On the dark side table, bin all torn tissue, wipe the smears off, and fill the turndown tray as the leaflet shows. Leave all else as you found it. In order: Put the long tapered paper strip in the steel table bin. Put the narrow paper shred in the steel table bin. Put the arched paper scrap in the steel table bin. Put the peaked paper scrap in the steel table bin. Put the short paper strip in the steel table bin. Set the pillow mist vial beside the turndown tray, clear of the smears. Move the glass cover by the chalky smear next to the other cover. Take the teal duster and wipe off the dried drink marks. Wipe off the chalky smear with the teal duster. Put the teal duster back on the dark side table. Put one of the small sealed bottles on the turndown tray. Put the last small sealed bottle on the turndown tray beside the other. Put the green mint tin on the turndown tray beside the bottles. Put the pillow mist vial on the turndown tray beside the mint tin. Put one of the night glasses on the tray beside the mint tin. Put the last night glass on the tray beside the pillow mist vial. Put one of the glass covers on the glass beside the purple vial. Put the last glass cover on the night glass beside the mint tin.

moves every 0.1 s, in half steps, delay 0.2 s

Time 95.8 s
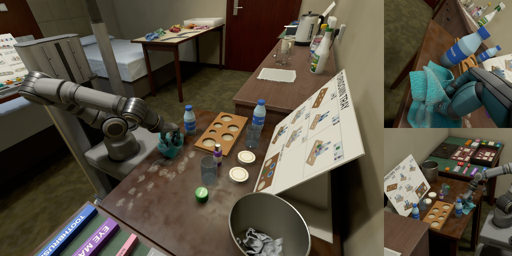C535 R470616385501600499586500551005t515520605i518538604m504538605e374555388

R445506400
R445506398
R445506398
R445506398
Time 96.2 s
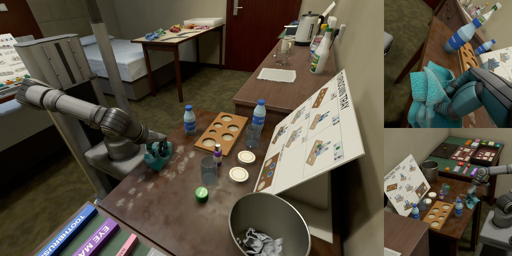C535 R461616371501600500586500551005t515520605i518538604m504537605e370558388

R445506398
R445506400
R445506400
R445506398
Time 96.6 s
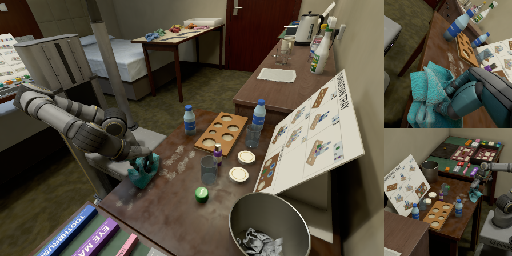C535 R451616353501600500586500551005t515520605i518538604m504537605e369561384

R447506399
R476506409
R514508423
R539506445
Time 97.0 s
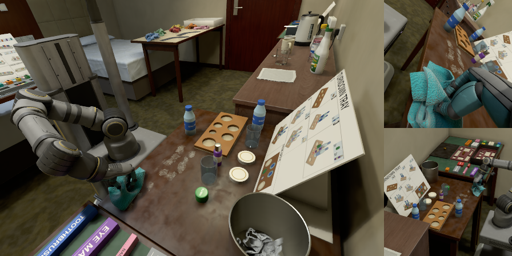C535 R441616334500600500586500551005t515520605i518538604m504537605e370564378

R542506466
R509506495
R471508520
R464506525
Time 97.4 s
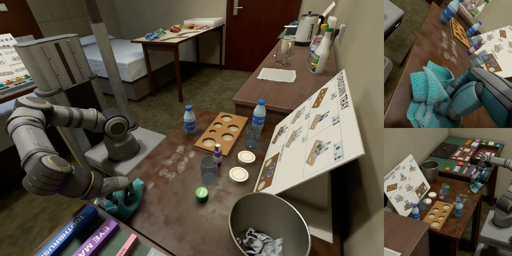C535 R446616327500600500586500551005t515520605i518538604m504537605e376565371

R484506514
R504508503
hold
R504506499
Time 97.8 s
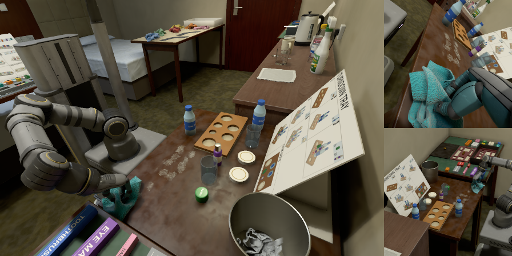C535 R443616330500600499586501551005t515520605i518538604m504537604e372565375

hold
hold
R511506494
R533508481
R555508474
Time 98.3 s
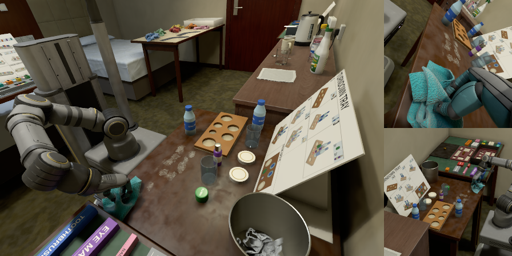C535 R443616330500600499586501551005t515520605i518538604m504537604e373565374

R562506494
R559508525
R553508563
R549506587
